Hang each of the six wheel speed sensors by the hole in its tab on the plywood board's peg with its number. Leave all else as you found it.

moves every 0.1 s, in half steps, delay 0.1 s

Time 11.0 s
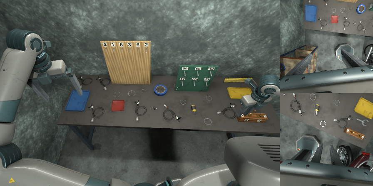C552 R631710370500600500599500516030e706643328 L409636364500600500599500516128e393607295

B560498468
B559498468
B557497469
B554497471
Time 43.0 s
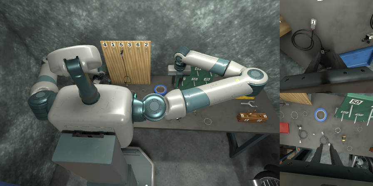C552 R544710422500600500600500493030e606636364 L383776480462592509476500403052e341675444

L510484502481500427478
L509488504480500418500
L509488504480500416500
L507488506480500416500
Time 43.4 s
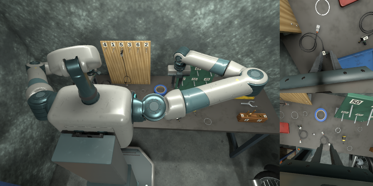C552 R544710422500600500600500493030e606636364 L385774481511599496475499403030e319674431

L504488507479498418500
L502488509482498423500e476552457
L502486509484498432500
L500488506489498446500
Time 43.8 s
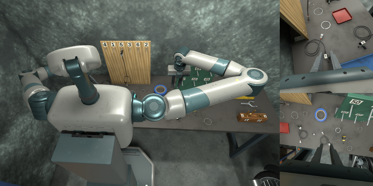C552 R544710422500600500600500493030e606636364 L385772482555582485475499403030e312682423

L501490502493498461500
L502494500497500479500
hold
hold
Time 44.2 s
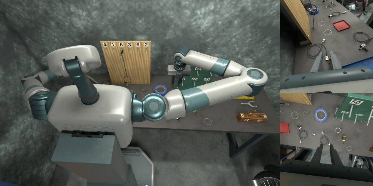C552 R544710422500600500600500493030e606636364 L386770483568571483475500403030e314688421

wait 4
L500500498
hold
hold
L507514496
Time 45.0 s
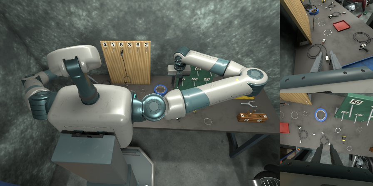C552 R544710422500600500600500493030e606636364 L386771483568571483475500403030e314688421

L514530493
L517538492
L512536495
L507532496
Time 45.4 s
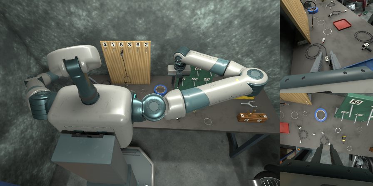C552 R544710422500600500600500493030e606636364 L388776482568571483475500403030e316690421

L507528496
L503518497
hold
hold
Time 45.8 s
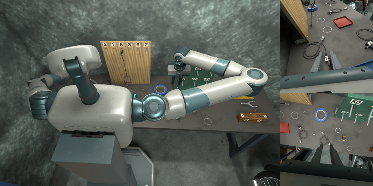C552 R544710422500600500600500493030e606636364 L389781482568571483475500403030e319694422

L499498498500500500470
hold
hold
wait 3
L500474500e493484504
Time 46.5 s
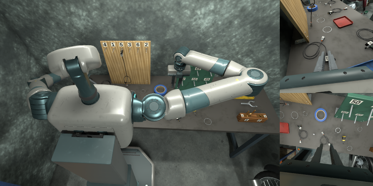C552 R544710422500600500600500493030e606636364 L389781482568571483475500403014e319694422

L500446498500498500500e477466500
L503414497501488504500
L504398491504476509500
L509392490505462514500
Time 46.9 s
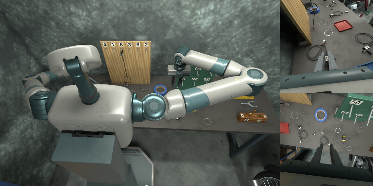C552 R544710422500600500600500493030e606636364 L390768482567573488482500402014e310685419

L512396486504456516500e430410468
L514402485504452517500e444406477
L514404485502450517500e457410483
R500498500 L512406485502450517500
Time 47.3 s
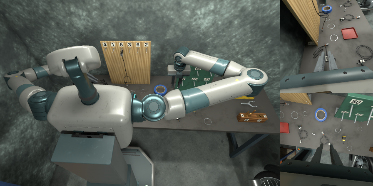C552 R544710422500600500600500493030e606636364 L392750480558581509511503401014e299668414

L510408484500452516500
L511406482497452518500e494440507
L509402482495448519500e504440517
L509398482495444521500e517442531
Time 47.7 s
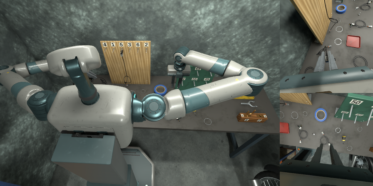C552 R544710422500600500600500493030e606636364 L394736478546586523537505407014e296660412

L510384478492438523500e530440545
Re499500504 L511368474489430526500e553426567
L510354468485424527500e574410581
Re499502504 L512350462480420528500e593392588
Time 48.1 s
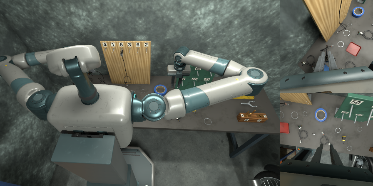C552 R544710422500600500600500493030e606635364 L395714474522592533569509428014e300648419

L513348458477418525500
L515350456474418522500
L521372458473416518500
L528400464474412512500e602412545
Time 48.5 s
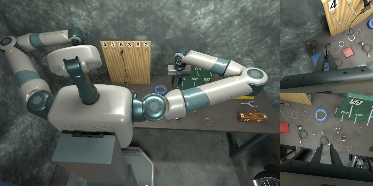C552 R544710422500600500600500493030e606636364 L398688467494597524594513470014e317629433

L536434472477410509500e593416532
L540460479480408505500e583430523
L545478485484408500500e569456520
L549492488486408497500e557478519
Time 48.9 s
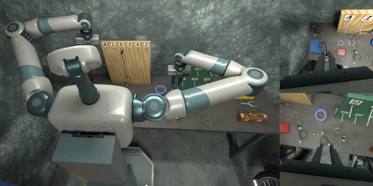C552 R544710422500600500600500493030e606636364 L405676463481598502596518523014e333613440

L551502492489408495500e545494518
L554510497491408496500
L557516502491406494500
L558518509494408492500
